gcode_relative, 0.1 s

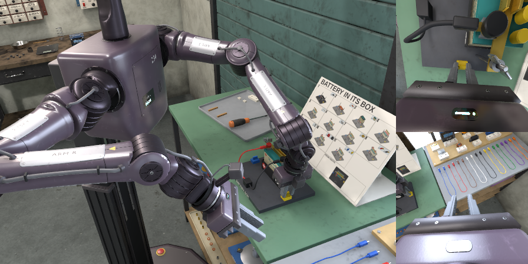R 494 -317 266, 68 19 -71, 27 -96 0, 26. L 530 56 46, -13 17 -98, 79 61 0, 18. Base. Camera 572 -806 814, -31 79 -52, 95 31 -8

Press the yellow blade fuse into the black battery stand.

T2 G91 G1 X0.3 Y0.1 Z3.3 A0.0 B0.0 C0.0 S0.0
